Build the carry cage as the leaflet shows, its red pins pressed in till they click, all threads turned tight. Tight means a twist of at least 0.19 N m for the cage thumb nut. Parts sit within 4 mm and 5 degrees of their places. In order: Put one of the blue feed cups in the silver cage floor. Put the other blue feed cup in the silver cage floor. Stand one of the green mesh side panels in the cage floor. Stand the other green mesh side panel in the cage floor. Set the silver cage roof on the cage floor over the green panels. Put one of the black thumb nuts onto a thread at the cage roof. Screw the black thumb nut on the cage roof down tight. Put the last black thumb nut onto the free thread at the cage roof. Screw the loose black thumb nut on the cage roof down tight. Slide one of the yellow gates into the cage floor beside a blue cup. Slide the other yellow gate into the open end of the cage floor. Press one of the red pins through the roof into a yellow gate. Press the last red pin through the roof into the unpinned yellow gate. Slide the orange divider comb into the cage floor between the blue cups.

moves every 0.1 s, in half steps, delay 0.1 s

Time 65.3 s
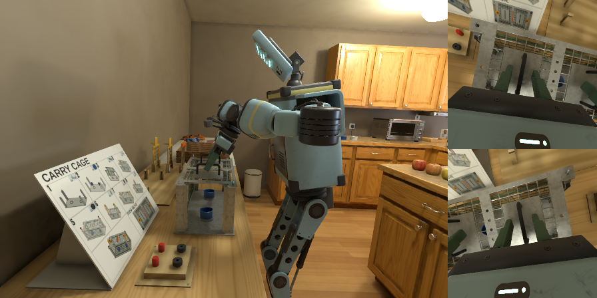C510 R488555504450587499499501600040e506507583 L488555462450587499499500600040e562509402

R507450524500504500500 L504452472504494493500
R503460549501508498500 L495466447507488488500
R498476574501510498500e486470563 L486490426508482481500
R494488595501512498500e487464582 L480512412508480477500
R492492603501514498500e490476588 L480526407508478477500
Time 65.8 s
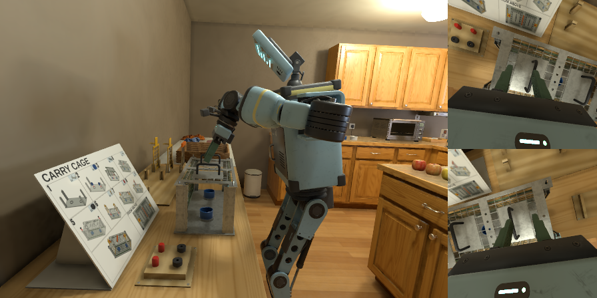C510 R489545514451587501504501600040e504501591 L487546452458591500490496599040e566506401

R493496605501514498500e494488590 L481536405508476477500
R493498605501514498500e501474594 L481544405508476477500
R492496607500514500500e508470593 L481546410505478478500
R492494607500516500500e514482595 L482550417504480480500
R493498608501516498500 L484568430503482481500
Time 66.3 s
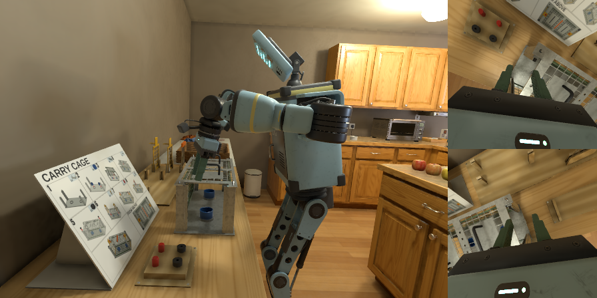C510 R487543543451587507516501599040e503494616 L482556427478598501468492595040e566507401

R492496607503514499500 L486580438501482485500
R492498607503514499500 L488590443500484487500
R493496608502516501500 L488592443500486487500e465520515
R493496608500516500500 L489592446500486487500
R491496609500514500500 L490582451500488488500
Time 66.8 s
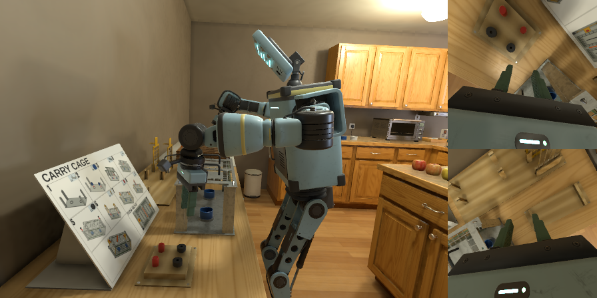C510 R485542572453587514530501595040e511494642 L478577410494600501453496588040e557512404

R492496607502514501500e556500585 L494562465498492492500
R493496608502516501500e561498581 L495538477498494495500
R493494608502516501500 L497518489
R492496607502514501500
R492494607502514501500
